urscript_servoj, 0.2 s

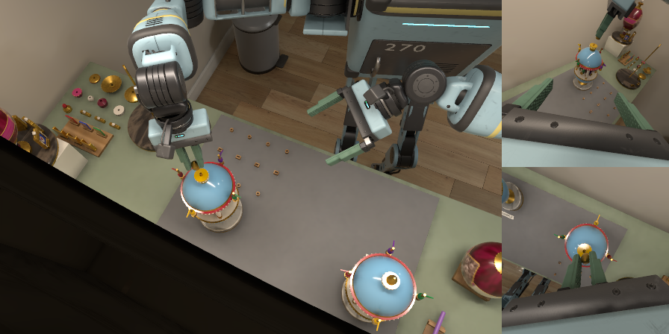R joints 138 76 -101 92 99 -92 -2, 477 -493 326, 24 9 -97, 32 -95 -1, 16. L joints 111 2 -81 106 -127 52 -131, 398 -232 342, 33 -80 -50, -92 -38 0, 110. Torso joints 466. Base. Camera 791 -258 1051, -39 -14 -91, -14 99 -9
servoj([2.4061, 1.3289, -1.7627, 1.6127, 1.7228, -1.6114, -0.0275]) # right
rq_move(219) # right
servoj([1.9305, 0.0429, -1.4187, 1.8568, -2.2207, 0.9014, -2.2863]) # left
rq_move(0) # left
set_torso([0.466])
set_base([0.000, 0.000, 0.0000])

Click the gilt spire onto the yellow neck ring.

servoj([2.3892, 1.3192, -1.7625, 1.6189, 1.7224, -1.5871, -0.0144]) # right
rq_move(238) # right
servoj([1.9334, 0.0431, -1.4162, 1.8584, -2.2205, 0.9019, -2.2865]) # left
set_base([0.000, 0.000, -0.0001])
